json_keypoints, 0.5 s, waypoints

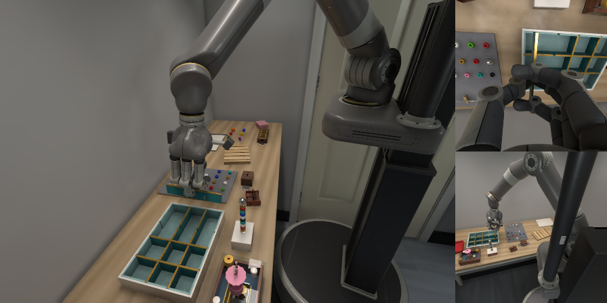R 432 483 122, 3 11 -99, -23 97 10, 0, tips 0 -9 175, 30 -18 148, 0 13 177, -30 -18 147. Camera 121 849 485, 42 -77 -48, -89 -46 -5
{"arm": {"points": [428.3, 470.0, 241.1, 434.7, 473.4, 120.9, 430.2, 492.8, 122.9], "thumb": [0.0, -8.8, 175.2], "index": [30.3, -18.2, 147.8], "middle": [0.0, 13.0, 176.8], "ring": [-30.3, -18.4, 147.3]}}

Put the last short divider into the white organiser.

{"arm": {"points": [418.6, 529.6, 208.8, 425.6, 533.9, 88.7, 421.1, 553.3, 90.8], "thumb": [0.0, 2.0, 170.3], "index": [30.3, -18.0, 148.0], "middle": [0.0, -0.3, 171.3], "ring": [-30.3, -18.5, 147.1]}}
